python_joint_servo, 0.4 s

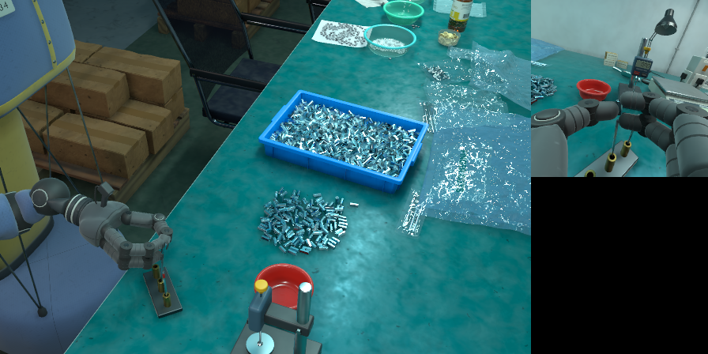R joints 55 68 -108 132 72 -45 116, 711 -358 129, 99 -4 -14, -1 -99 17, 0, tips 0 -13 159, 15 10 160, -15 10 160. Torso joints 619. Camera 1170 -1036 978, -27 72 -64, 93 37 2
arm.servo_j([0.966, 1.182, -1.882, 2.308, 1.260, -0.777, 2.025])
arm.gripper.move(0.000)
arm.move_thumb(0.000, -0.013, 0.159)
arm.move_index(0.015, 0.010, 0.160)
arm.move_middle(-0.015, 0.010, 0.160)
torso.move(0.619)

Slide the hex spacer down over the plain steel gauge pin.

arm.servo_j([0.953, 1.176, -1.883, 2.298, 1.269, -0.768, 2.024])
arm.move_thumb(0.000, -0.011, 0.158)
arm.move_index(0.015, 0.009, 0.160)
arm.move_middle(-0.015, 0.009, 0.160)
